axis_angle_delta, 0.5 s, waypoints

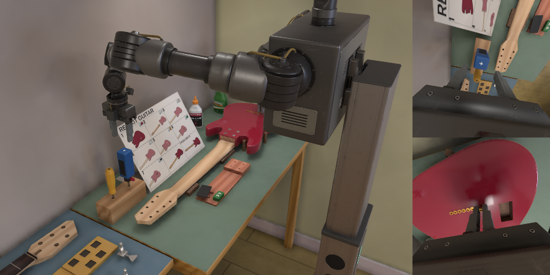R 447 -582 98, 0 0 -100, -100 2 0, 7. L 635 209 286, 0 0 -100, -100 2 0, 60. Base. Camera -228 1084 951, 45 -75 -49, -86 -51 -1

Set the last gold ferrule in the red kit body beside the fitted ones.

right position: 0.0 0.0 -0.9; gripper: 0.0
left position: 0.0 0.0 0.0
base: 0.0 0.0 0.0
